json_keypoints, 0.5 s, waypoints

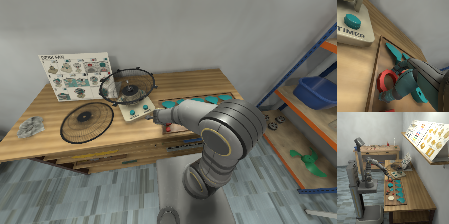R 391 97 22, 0 0 -100, 86 -50 0, 57, tips 13 3 105, 18 72 105, 4 73 105. Base. Head -9 53. Camera 13 148 607, 60 -9 -79, -15 -99 0
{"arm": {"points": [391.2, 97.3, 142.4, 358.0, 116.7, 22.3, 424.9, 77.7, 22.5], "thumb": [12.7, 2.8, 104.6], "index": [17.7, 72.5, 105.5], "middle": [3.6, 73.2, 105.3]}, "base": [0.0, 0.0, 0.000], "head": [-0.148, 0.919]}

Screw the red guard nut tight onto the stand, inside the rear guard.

{"arm": {"points": [391.2, 97.3, 142.4, 365.3, 112.5, 22.3, 417.7, 81.9, 22.4], "thumb": [13.7, 17.8, 104.6], "index": [17.8, 63.8, 105.5], "middle": [3.3, 67.7, 104.9]}, "base": [0.1, 0.2, 0.000]}
